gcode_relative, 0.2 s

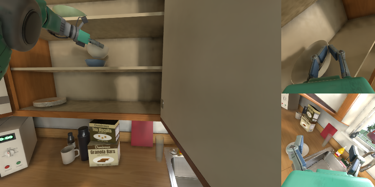R 481 -123 328, 52 85 -7, 82 -47 31, 116. L 610 505 814, 94 -28 -19, -33 -88 -34, 4. Base. Camera 130 38 625, 91 39 -17, 39 -92 0

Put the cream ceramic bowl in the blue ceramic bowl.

T2 G91 G1 X23.9 Y24.1 Z0.2 A0.0 B0.1 C6.9 S0.0
